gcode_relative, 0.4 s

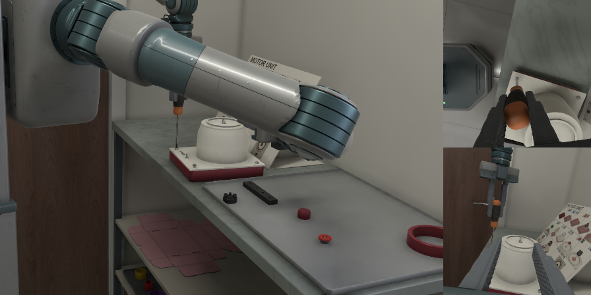R 520 -138 198, 19 98 -5, 98 -19 0, 50. L 493 159 195, 0 -1 -100, 98 18 0, 29. Base. Camera -430 -1273 554, 58 76 -28, 81 -59 5

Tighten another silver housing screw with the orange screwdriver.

T2 G91 G1 X-1.8 Y0.8 Z-0.1 A0.1 B0.0 C-45.3 S18.6
